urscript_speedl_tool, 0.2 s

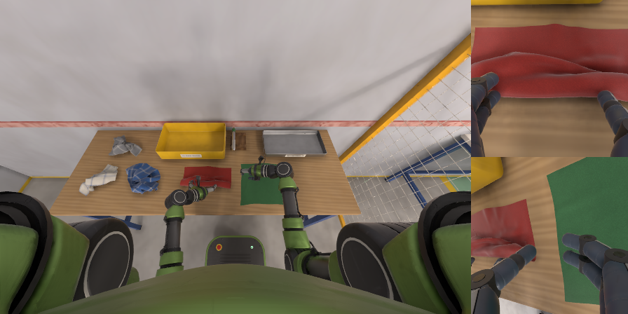R 63 790 375, -41 88 25, 89 44 -8, 30, tips 0 -24 146, 12 23 146, -12 23 146. L -182 839 335, 0 76 65, 99 7 -8, 117, tips 0 67 146, 12 -67 147, -12 -67 147. Base. Head 0 58. Camera 882, 0 85 53, 100 0 0

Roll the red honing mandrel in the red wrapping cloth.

speedl(in_tool([0.000, 0.000, 0.000, 0.00, 0.00, 0.00]), a=5) # right
rq_move(193) # right
set_thumb([0.000, 0.000, 0.000]) # right
set_index([0.000, 0.000, 0.000]) # right
set_middle([0.000, 0.000, 0.000]) # right
speedl(in_tool([0.002, -0.001, 0.038, 0.00, 0.00, 0.00]), a=5) # left
rq_move(18) # left
set_thumb([0.000, 0.000, 0.000]) # left
set_index([0.000, 0.000, 0.000]) # left
set_middle([0.000, 0.000, 0.000]) # left
set_base([0.000, 0.000, 0.00])
set_head([0.00, 0.00])
